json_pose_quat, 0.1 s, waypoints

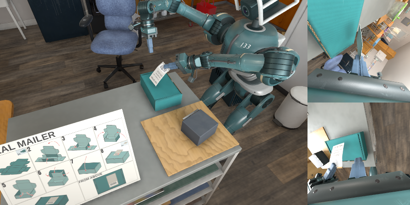R 505 -203 204, 0 31 -95, -5 -95 -31, 0. L 478 -67 177, 65 -64 -42, 56 3 83, 0. Base. Camera 874 643 757, -29 -63 -72, -91 41 0
{"right": {"position": [0.505, -0.203, 0.204], "rotation": [0.157, -0.987, 0.026, 0.002], "gripper": 0.000}, "left": {"position": [0.478, -0.067, 0.177], "rotation": [0.531, 0.691, 0.482, 0.097], "gripper": 0.000}, "base": [0.000, 0.000, 0.000]}

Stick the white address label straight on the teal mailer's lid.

{"right": {"position": [0.505, -0.203, 0.205]}, "left": {"position": [0.478, -0.079, 0.177], "rotation": [0.538, 0.711, 0.447, 0.072]}}
